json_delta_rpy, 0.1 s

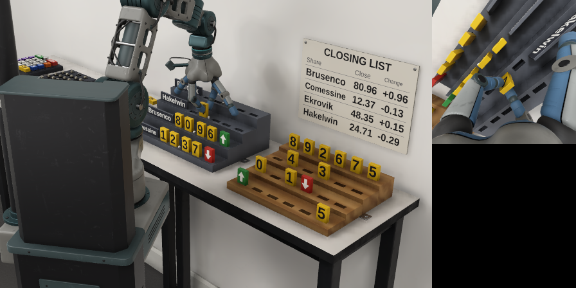R 615 -100 74, 7 -4 -100, 81 -57 8, 8, tips 0 -14 157, 124 0 138, 0 13 159, -124 0 138. Base. Camera -1149 -449 764, 90 16 -41, 18 -98 1

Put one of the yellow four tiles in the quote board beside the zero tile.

{"arm": {"grip": 0.00, "thumb": {"thumb_x": 0.0, "thumb_y": -4.4, "thumb_z": 3.1}, "middle": {"middle_x": 0.0, "middle_y": 5.3, "middle_z": 1.9}}}
